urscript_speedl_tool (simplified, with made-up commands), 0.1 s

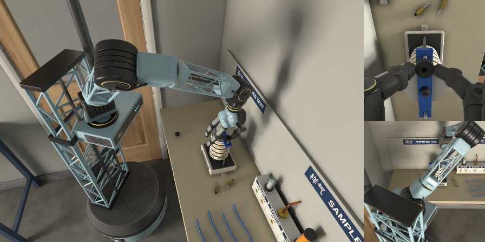R 203 808 691, 0 100 0, -99 0 -15, 24, tips 0 -25 176, 30 104 173, 0 23 178, -30 97 175. Base. Camera 1093, -1 71 70, 100 2 0

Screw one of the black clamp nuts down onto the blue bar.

speedl(in_tool([0.004, 0.001, 0.023, 0.00, 0.00, 0.00]), a=5)
rq_move(240)
set_thumb([0.000, 0.000, 0.000])
set_index([0.000, 0.000, 0.000])
set_middle([0.000, 0.000, 0.000])
set_ring([0.000, 0.000, 0.000])
set_base([0.000, 0.000, 0.00])
